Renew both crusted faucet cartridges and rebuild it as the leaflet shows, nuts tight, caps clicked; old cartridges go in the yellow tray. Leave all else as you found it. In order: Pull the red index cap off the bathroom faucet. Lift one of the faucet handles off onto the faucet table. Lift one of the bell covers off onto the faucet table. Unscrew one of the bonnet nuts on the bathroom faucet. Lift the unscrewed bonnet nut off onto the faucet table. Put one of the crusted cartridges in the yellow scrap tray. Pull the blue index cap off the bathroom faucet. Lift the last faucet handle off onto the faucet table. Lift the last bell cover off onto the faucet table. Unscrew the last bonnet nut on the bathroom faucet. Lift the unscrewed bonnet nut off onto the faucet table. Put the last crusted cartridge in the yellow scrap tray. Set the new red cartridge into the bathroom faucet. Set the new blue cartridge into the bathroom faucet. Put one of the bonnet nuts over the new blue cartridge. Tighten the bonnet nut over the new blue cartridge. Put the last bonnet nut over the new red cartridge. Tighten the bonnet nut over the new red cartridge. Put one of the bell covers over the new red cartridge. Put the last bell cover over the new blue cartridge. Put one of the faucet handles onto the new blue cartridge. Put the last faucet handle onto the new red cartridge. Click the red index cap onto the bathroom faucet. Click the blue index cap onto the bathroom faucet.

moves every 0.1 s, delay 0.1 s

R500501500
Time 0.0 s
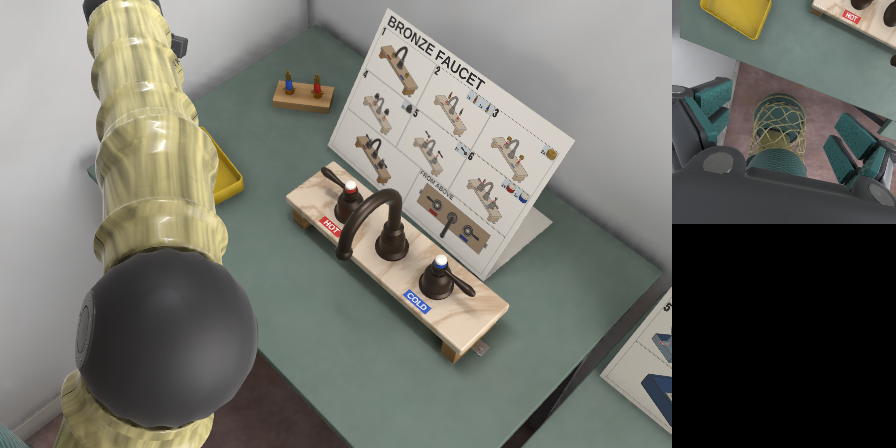C557 R439698413500600500573500432112e470614300

B501500504
B502500516
B503500532
R498502502 B505500546
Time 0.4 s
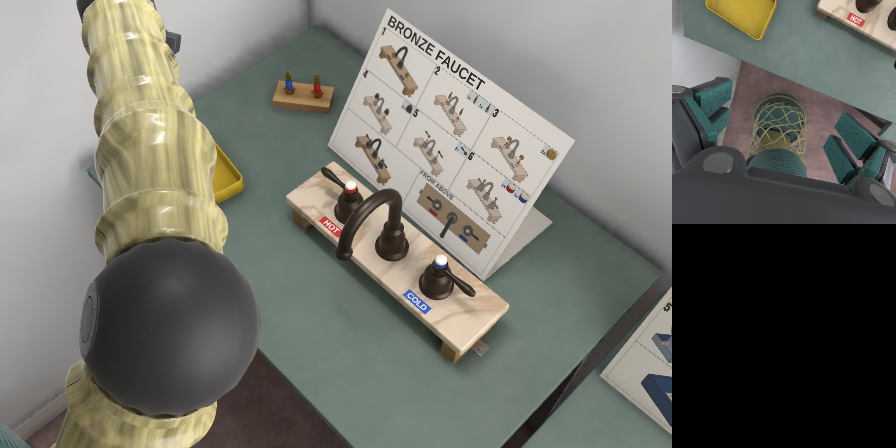C557 R435697416499600500575500434112e470614302

B507500557
R499501501 B507500565
R499501500 B508501569
B508501570
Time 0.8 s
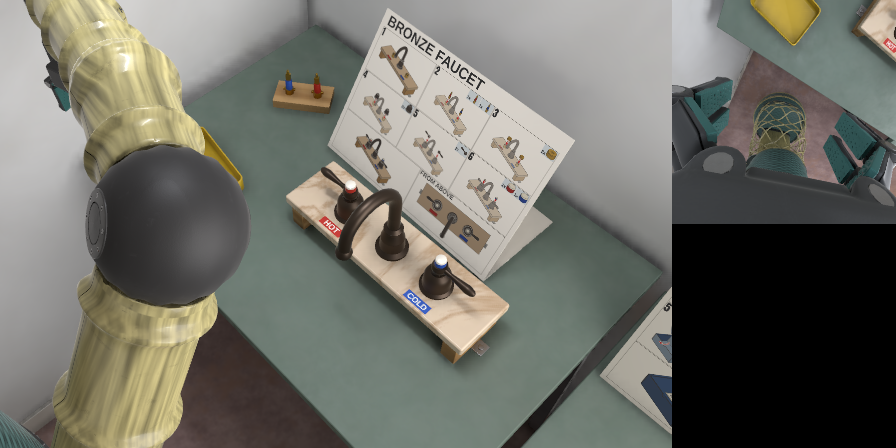C557 R412698429499600500586500449112e467614322

B508501566
B507500558
B506500547
B504500535
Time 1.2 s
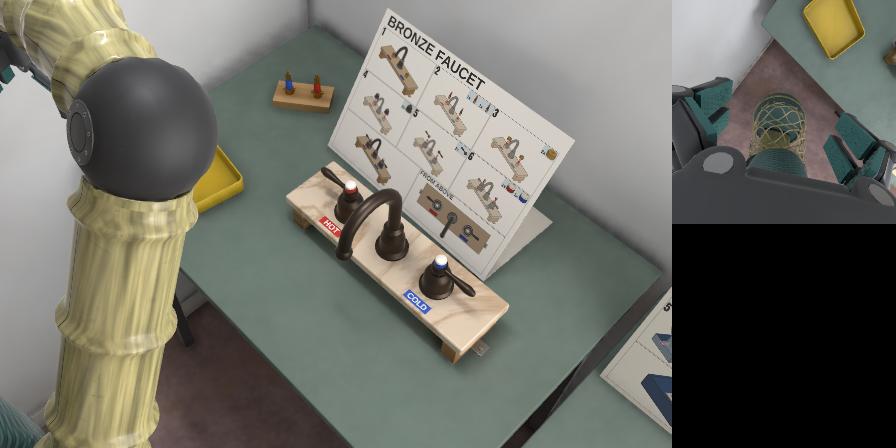C557 R386698439500600499594500466112e460614345

B502500519
R501501499
R502500499
hold
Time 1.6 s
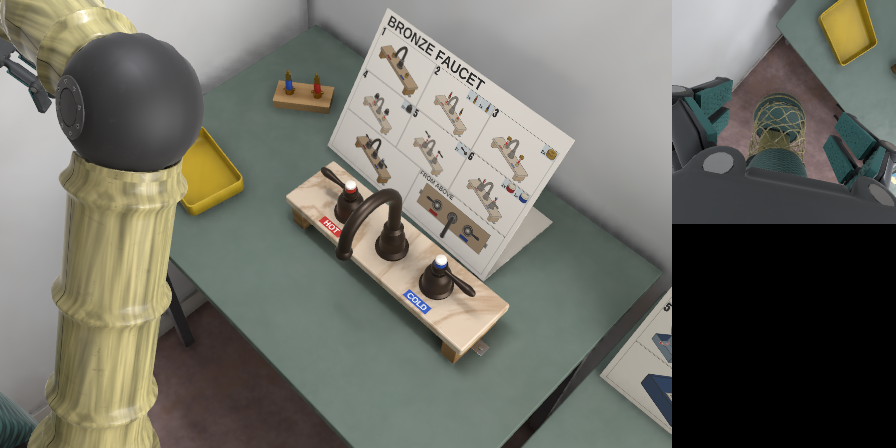C557 R379698440500600500596500470112e456614352

hold
hold
hold
R510504499500501500460
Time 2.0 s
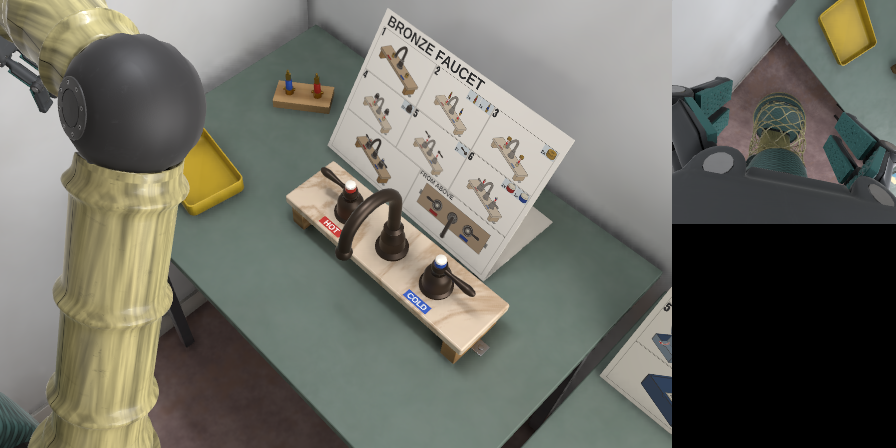C557 R379698440500600500595500470112e457614352

R521508499500503500460
R535512499500504500460
R546515498500505500460e529504488
R551517498500506500464e534506486
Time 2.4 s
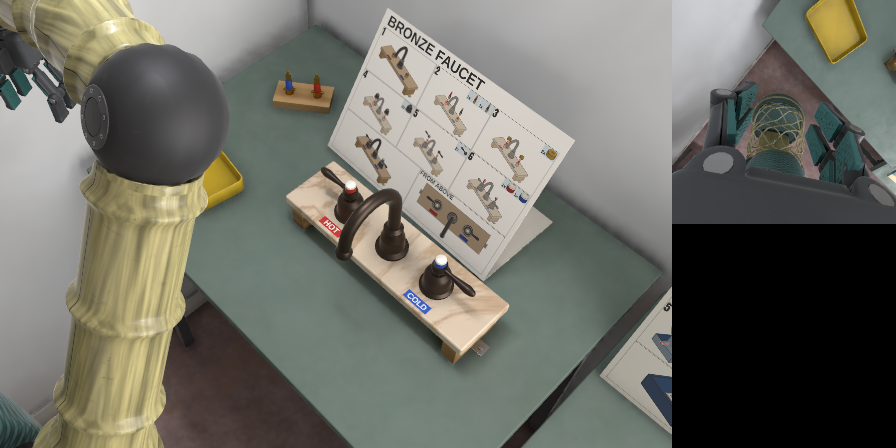C557 R393702439500600500594500465057e466615348

R553517498500507500500e532506485
R553517498500507499500e531506484
R552517497500506499500e529507485
R552518498500506500500e528508484
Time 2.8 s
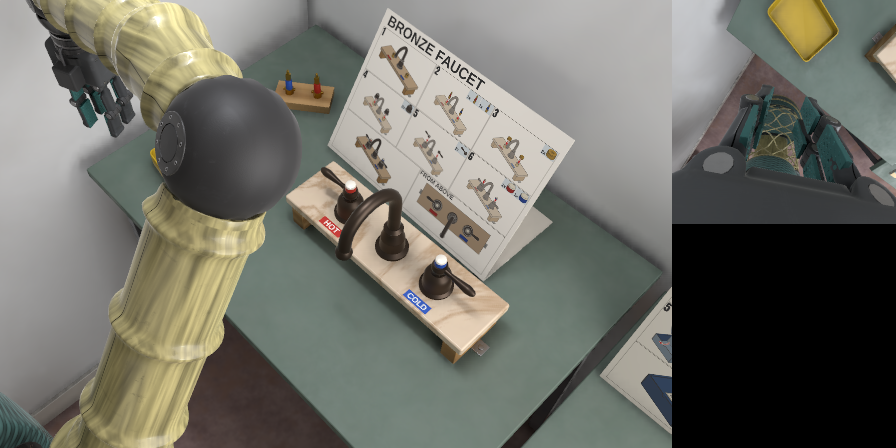C557 R414709438500600500590500457036e476618343

R553518498500506500500e527508484
R553517498500506499500e527509485
R552517497500507499500e526509485
R552517498500507499500e524510485
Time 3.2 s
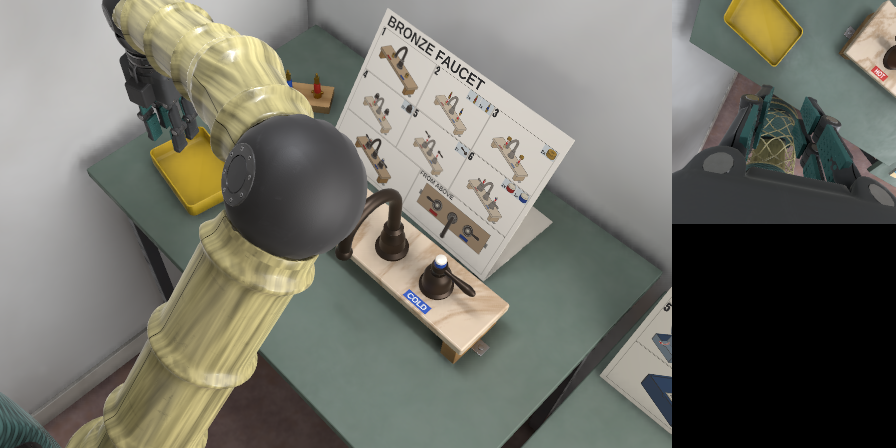C557 R437716437499600500586501448036e489622337

R553517498500506499500e524511485
R553517498500506499500e523512486
R552517498500506499500e522512486
R552517498500507499500e521512487
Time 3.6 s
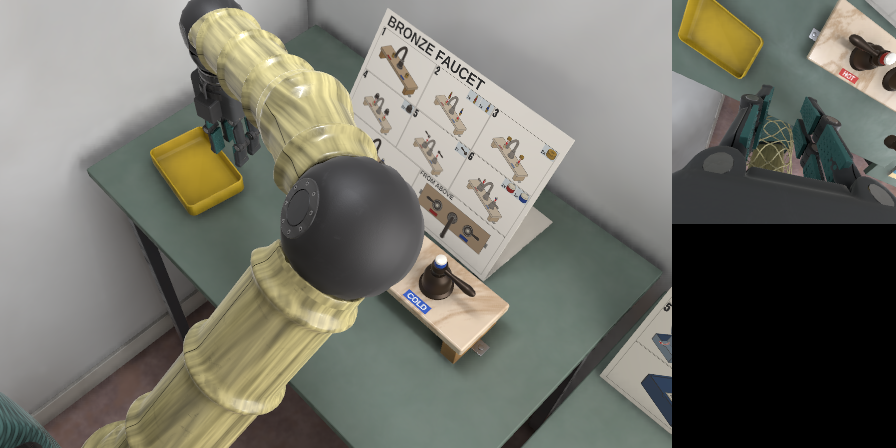C557 R460724436499600500580500440036e501627330

R553517498500507499500e520512487
R553517498500506499500e519513488
R552517498500506499500e518513489
R551517499500506499500e517513490
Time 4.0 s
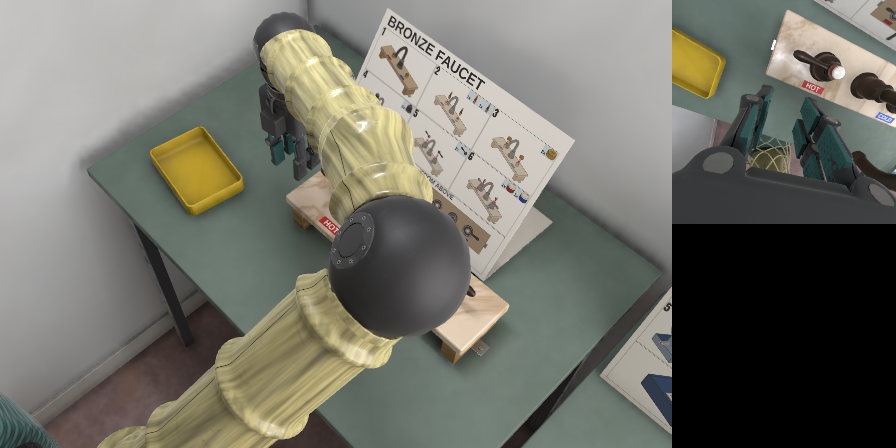C557 R484731435499600499574500433036e510634325

R548516499501506499500e516513491
R536516499500505499500e511510494
R522514499500503499500
R509509500
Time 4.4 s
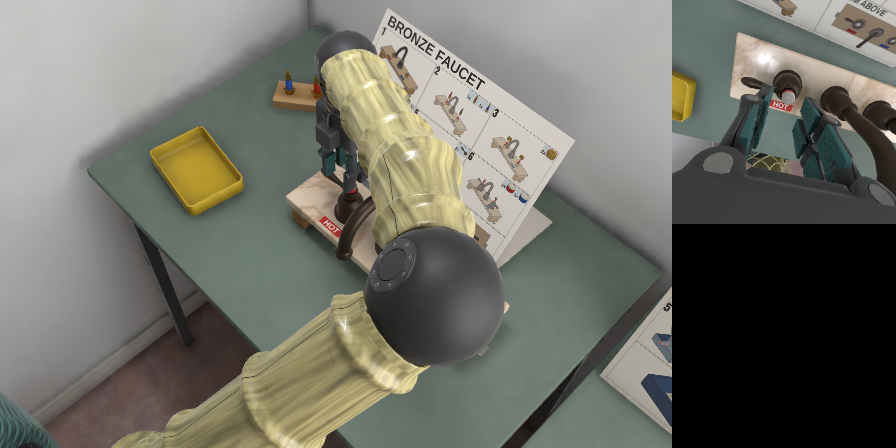C557 R503739434499600500568500427036e518641322

hold
hold
hold
hold
hold
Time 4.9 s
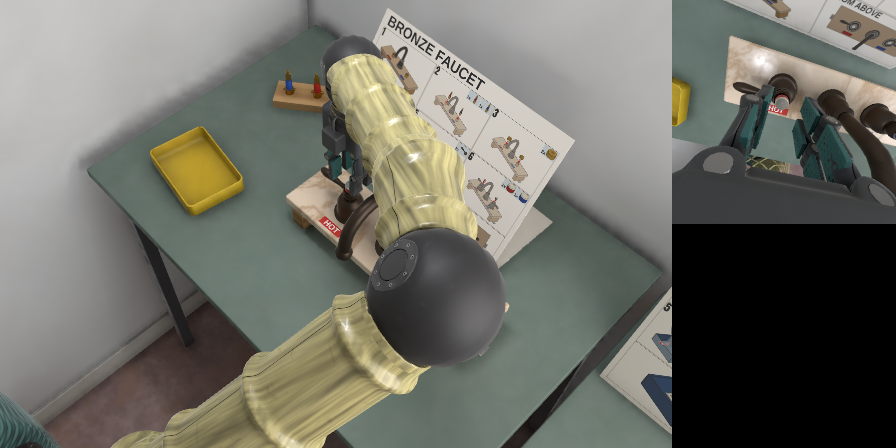C557 R503739434500600500568500427036e518641322

R498501500
R498501501
hold
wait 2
R499508500
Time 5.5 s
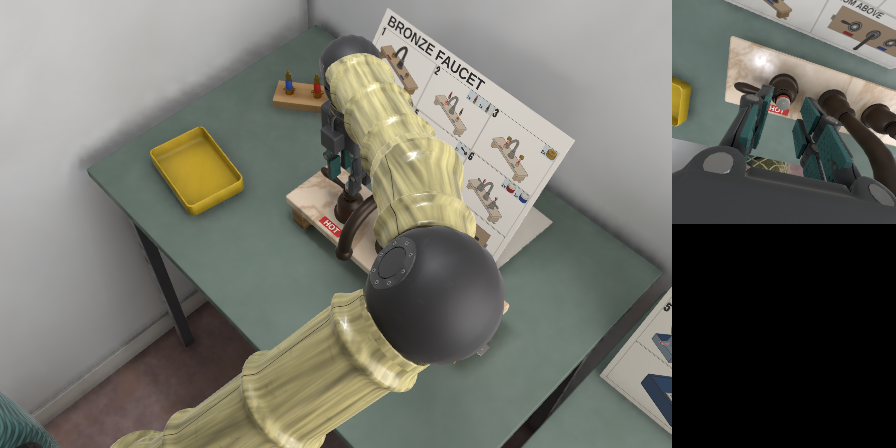C557 R503739434500600500568500427036e518641322

R499516501500501500500
R499517501
R499513500
hold
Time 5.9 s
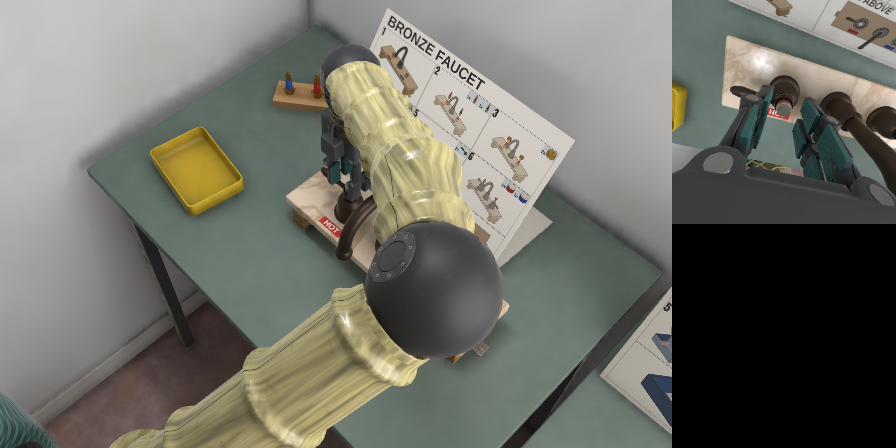C557 R503744434500600500568500426036e518642324

R500502500
hold
hold
R499501500500500500464
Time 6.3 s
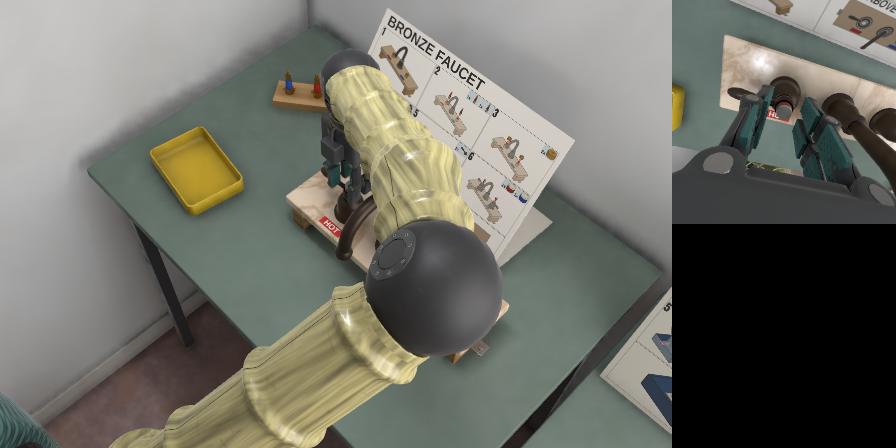C557 R503746434500600500568500426036e518642324

hold
hold
hold
R500500500e502501498
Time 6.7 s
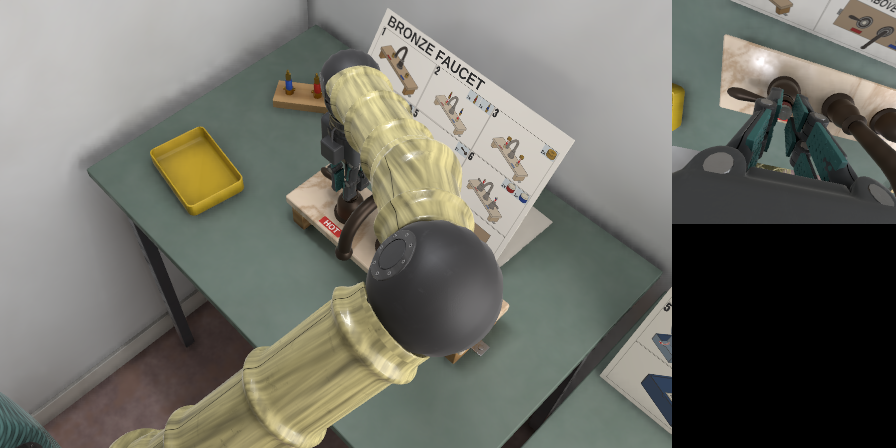C557 R503746434500600500568500426015e518642324

R499494500e502500497
R499486500
R496482500
R491484499
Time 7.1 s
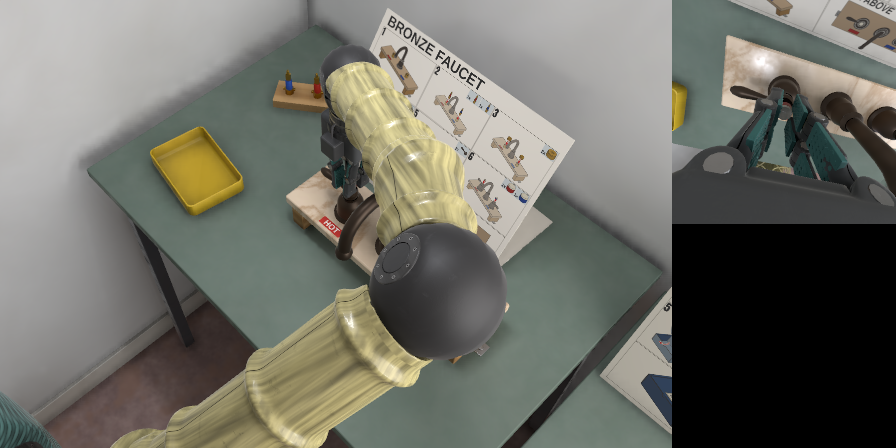C557 R503743434500600500568500426014e519642323

R480494498
R469507497e491493506
R463519497e491495512
R460528497e490497516
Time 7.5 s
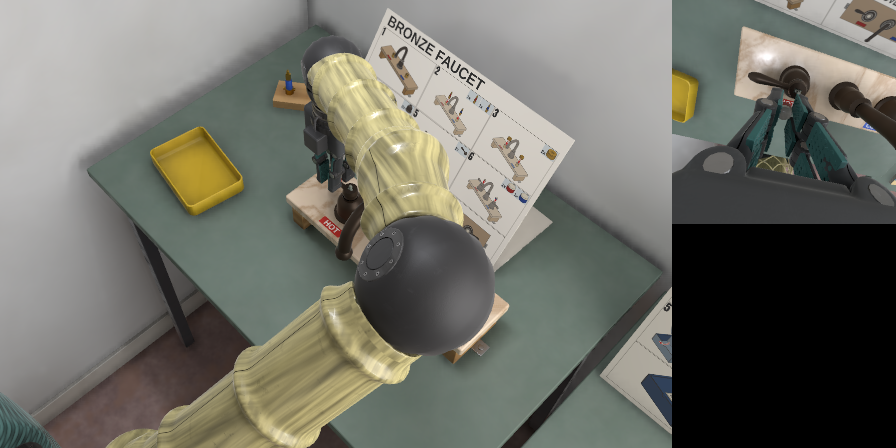C557 R495740433500600500568500426014e515638324

R462534497e490498520
R465537497e490500522
R468540497e490502525
R471543498e490504527
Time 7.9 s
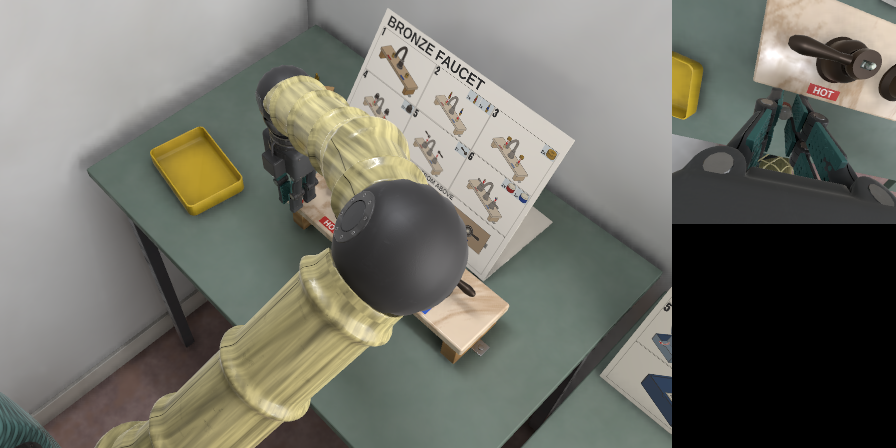C557 R478754432501600499568499426014e510637333

R477545498e491507528
R483545498e493510527
R490537499
R494527500
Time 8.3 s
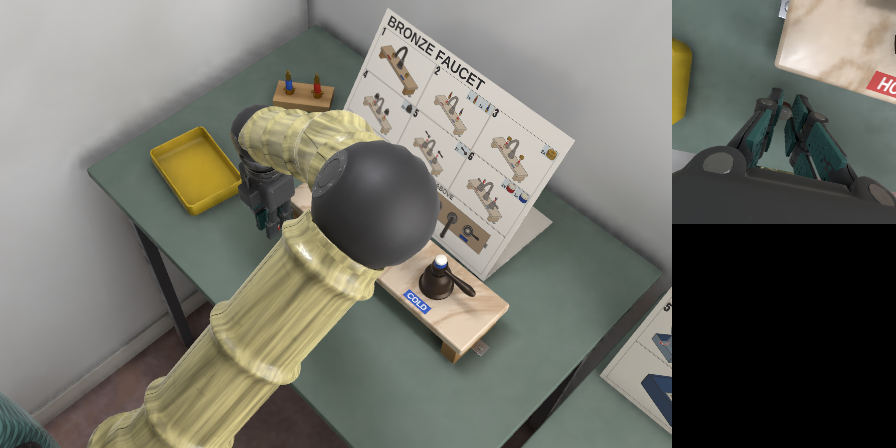C557 R468773431500600499567499426014e506640346

R497517499
R499511499500499500500
hold
R500502500
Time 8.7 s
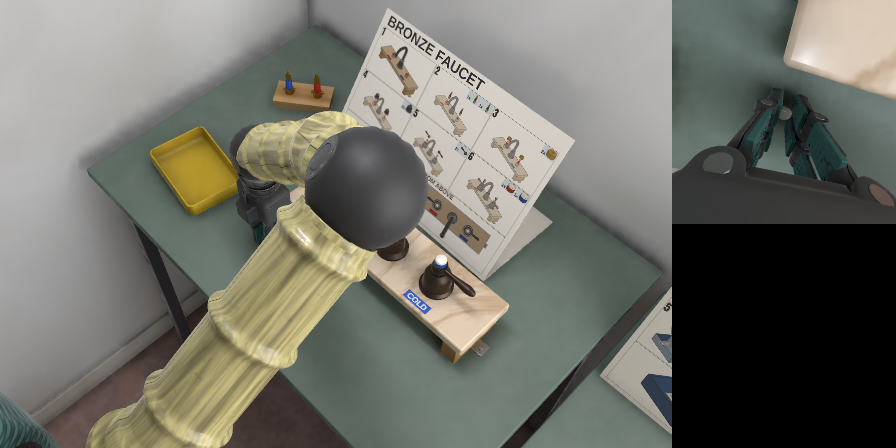C557 R466781431500600500568500427014e505642352

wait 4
R500501500
hold
hold
R500502500500500500528
hold
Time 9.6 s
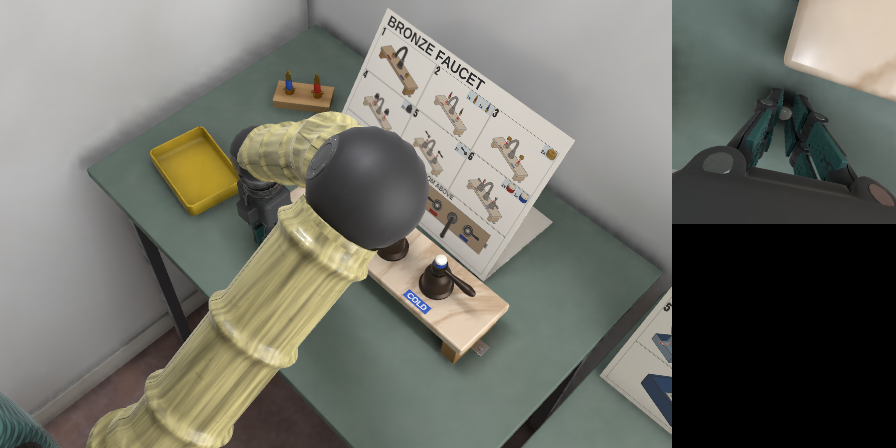C557 R467781431500600500568500427014e505642352

hold
hold
R500500500
hold
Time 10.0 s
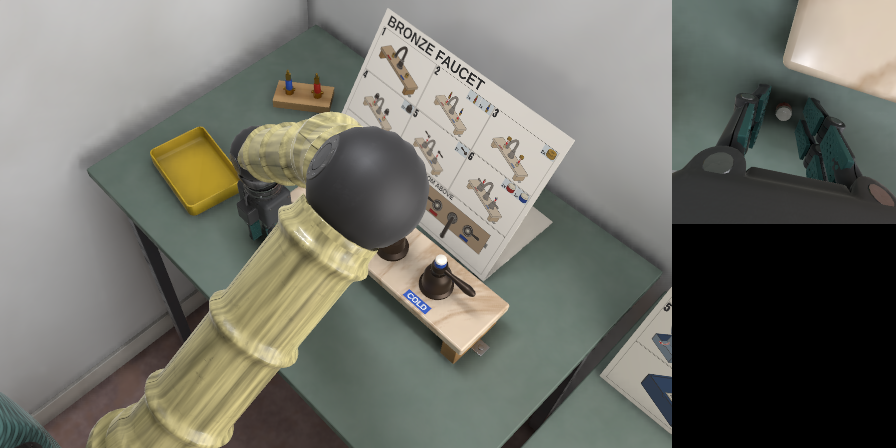C557 R467782431500600500568500427042e505643352

R500496500
R500487500500501500500e503495489
R502473500500504500500e503490481
R507461500500509500500e501484474
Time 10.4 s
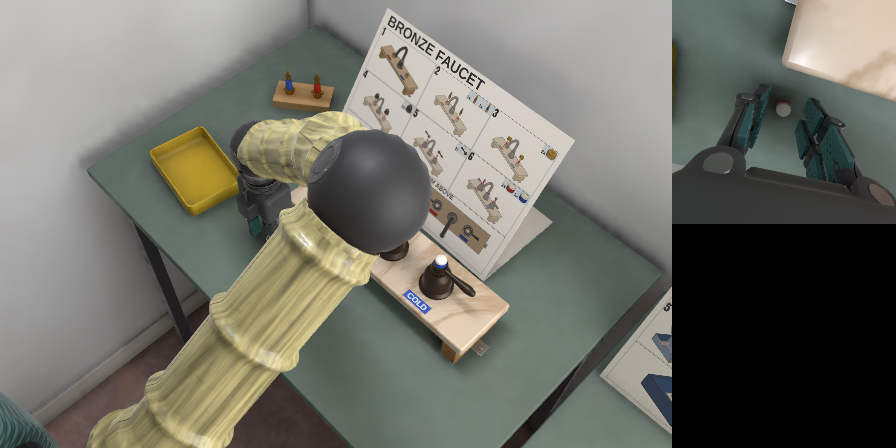C557 R467777431500600500567500426042e505642350

R513454501500517500500e498480470
R519453502500525500500e494479470
R526455503500532500500e490478472
R530457503499538500500e487477475
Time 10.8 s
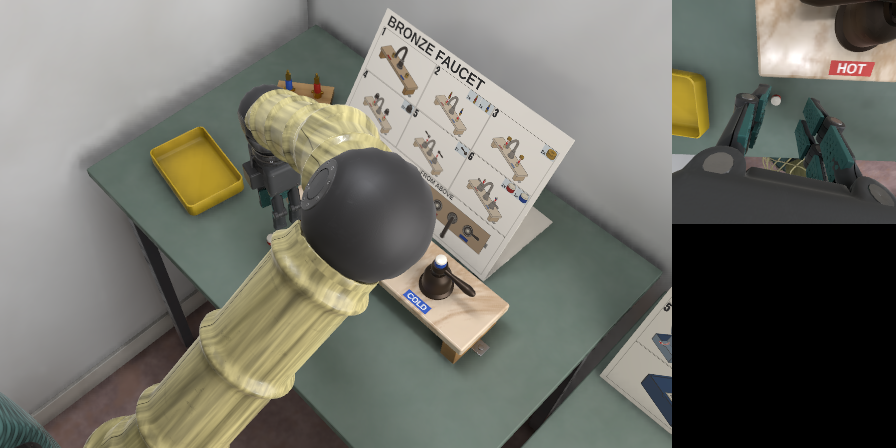C557 R476755432500600500536500407042e503632335

R533464503499542500500e484479482
R535474503500545500500e481481488
R536482503500546499500e480483494
R537486504499546499500e479485500
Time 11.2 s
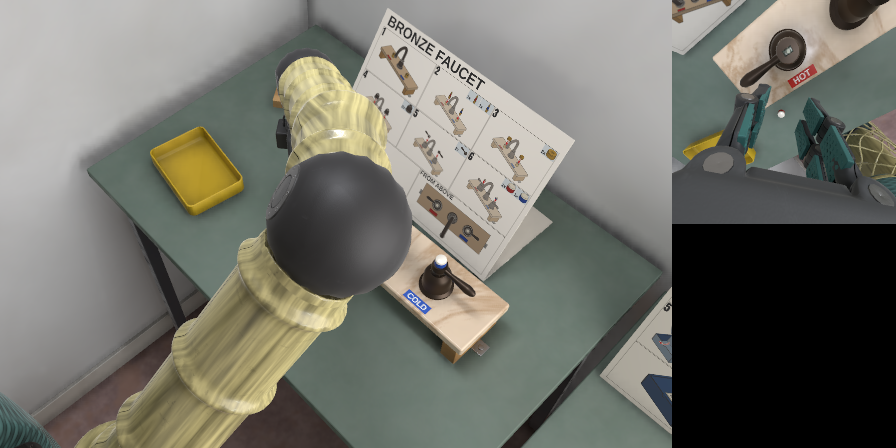C557 R489743433499600500478500402042e498625330

R532491504500540500500e481488504
R525498503500531499500e485492505
R516509501500521499500
R508523501500510499500
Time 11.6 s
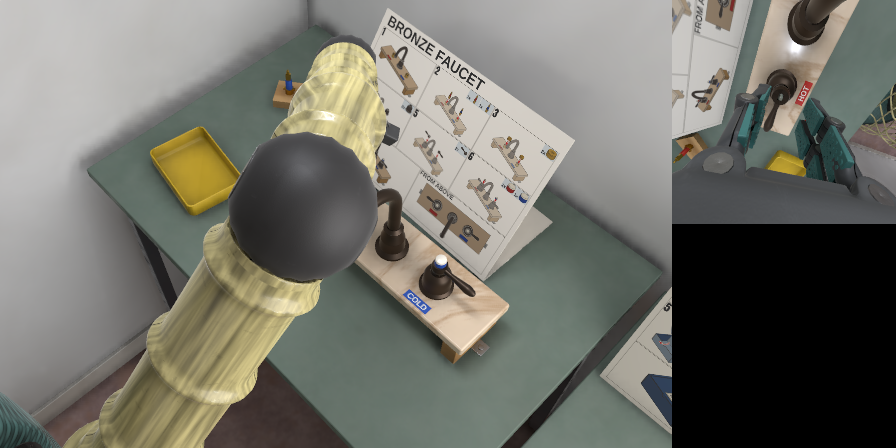C557 R502740434500600500431500428042e491621331

R503529500500503500500
R500524500
R499514500
hold
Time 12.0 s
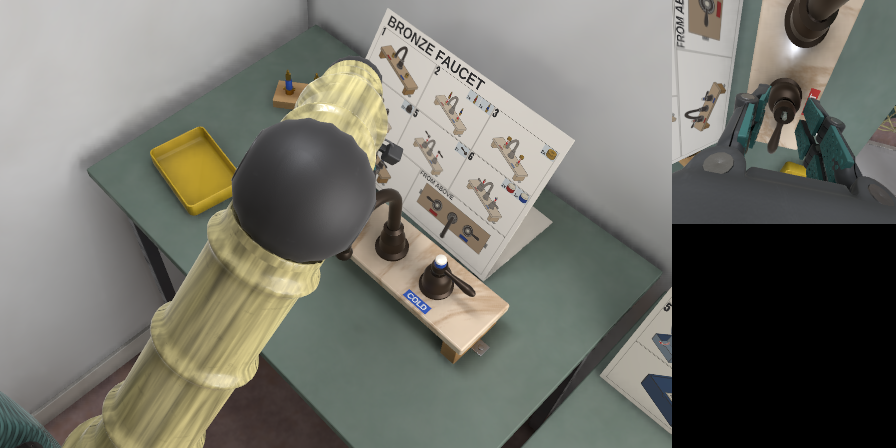C557 R503750434499600500426499432042e491623336

hold
hold
R500501500
R500501500500500499460
R500501500500500499460
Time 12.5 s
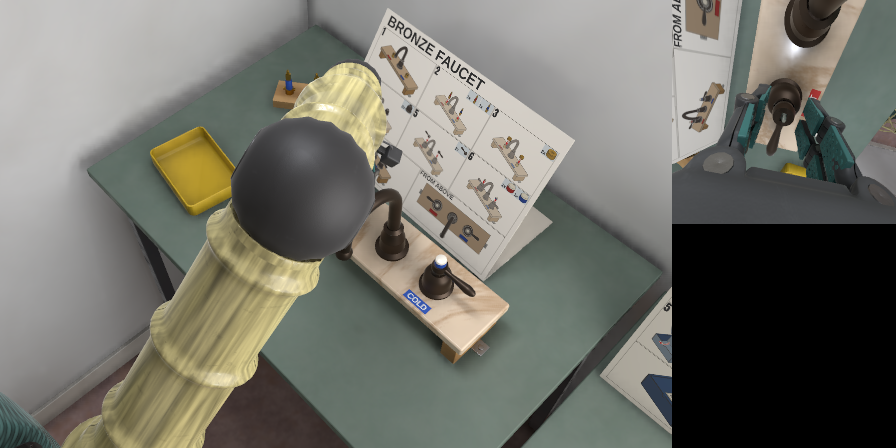C557 R503751434500600500427500432042e491623337

R499500500500500500462
hold
R500497500e503500495
R499489500
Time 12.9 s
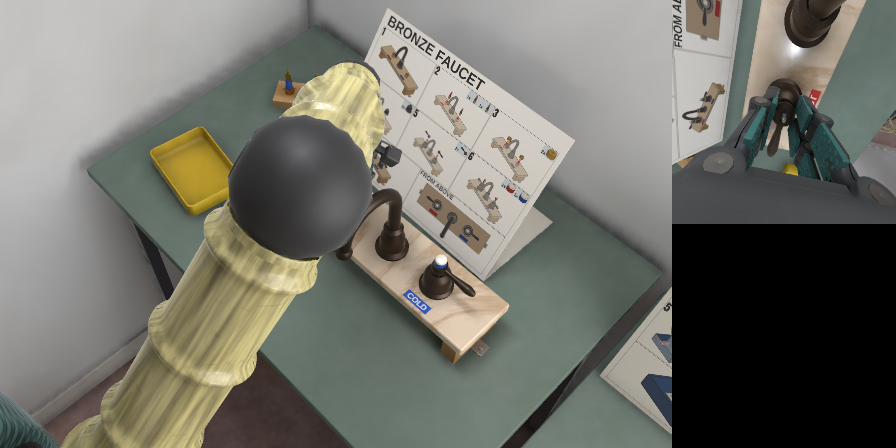C557 R503751434500600500427500432023e490623337

R499479500
R499470499
R496473496e496491484
R490487490
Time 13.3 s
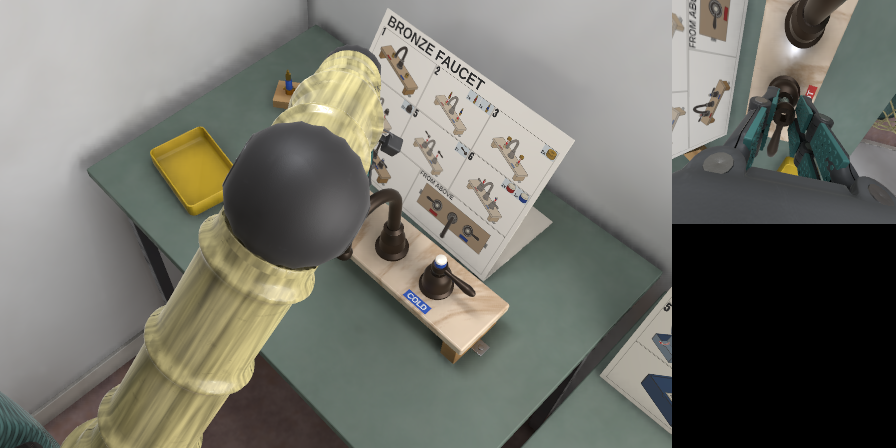C557 R503742434500600500427500432023e489620333

R482503483
R473514475e490490488
R469522471e490491490
R470531471e490493496
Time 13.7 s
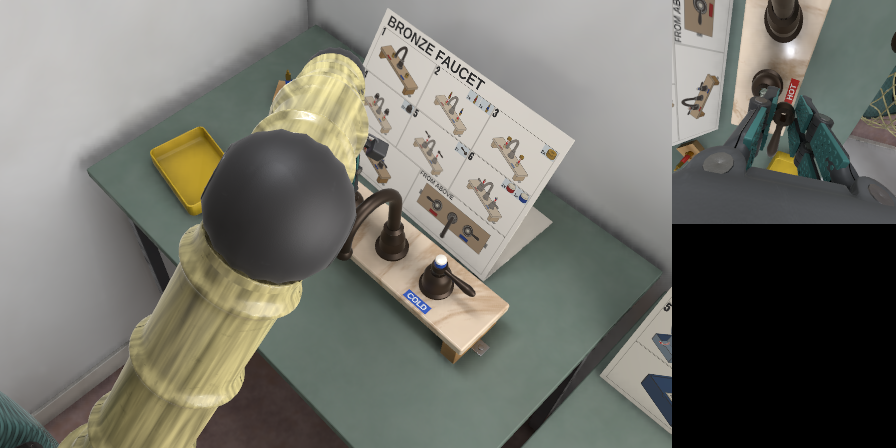C557 R494742425500600500427500432023e485615327

R471536472e490496502
R471537473e489496505
R471536472e488497509
R471537472e486498512
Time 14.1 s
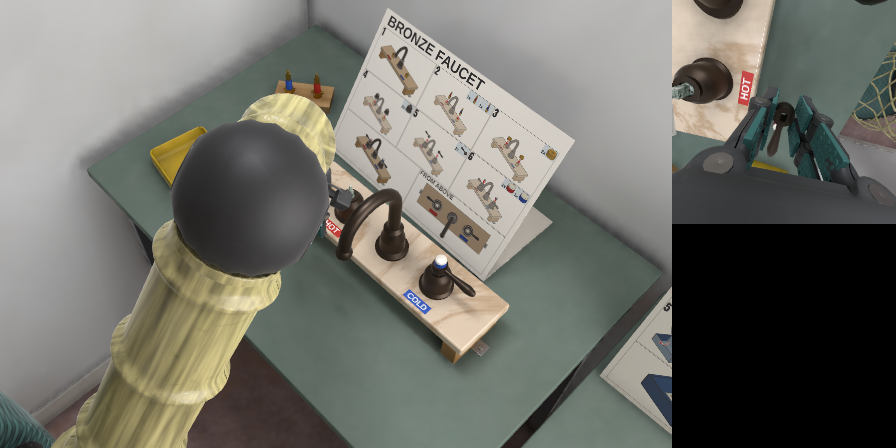C557 R481758413500600500427500432023e479614330

R471537473e484499516
R471537473e482499520
R476532476e484501521
R483527483e488503519
